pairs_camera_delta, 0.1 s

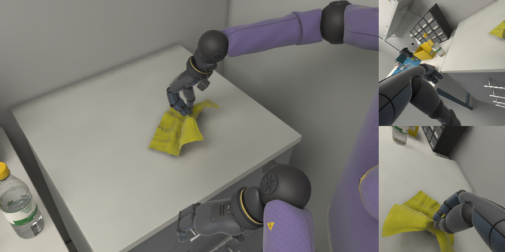R -10 -45 956, 19 75 64, -92 -9 37, 0, tips 16 31 107, 26 42 107, 7 42 107. L 39 196 661, -1 71 70, 99 8 -7, 83, tips 17 11 104, 26 -92 107, 7 -92 107. Camera 725, 1 -72 -70

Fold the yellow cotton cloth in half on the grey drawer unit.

R: position x=+0 y=+0 z=+1 rotation rx=-0.1 ry=-0.1 rz=+0.1 thumb thumb_x=+1 thumb_y=+16 thumb_z=-5 index index_x=+0 index_y=-8 index_z=-5 middle middle_x=+0 middle_y=-5 middle_z=-3 | L: position x=+0 y=+0 z=+0
